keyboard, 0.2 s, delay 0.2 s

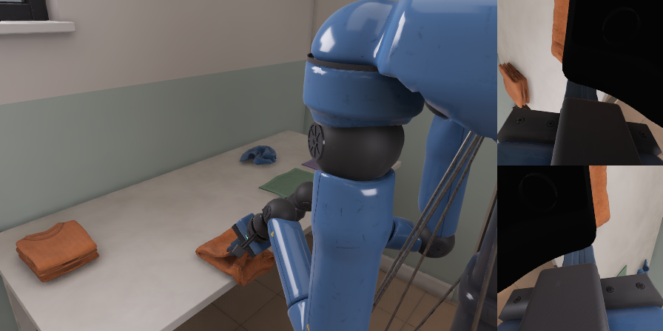R 54 601 900, -48 76 44, -56 -65 51, 3. L -27 602 812, -48 76 44, 56 65 -51, 4. Base. Camera 1484, 1 40 92, 100 -2 0

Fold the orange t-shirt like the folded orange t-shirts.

R> d6 f12 s6 i2 j2 L> d6 f13 s6 i2 j2
